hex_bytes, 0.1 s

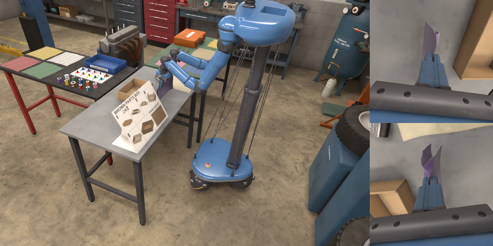R -71 955 1775, -16 98 7, 90 17 -40, 2. L -131 955 1641, -16 98 7, -90 -17 40, 2. Base. Camera 1093, 4 62 78, 100 -6 0

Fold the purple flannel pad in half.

7FE85D8508527F7800FFF8057A085C7AE7FD801FB2800800800
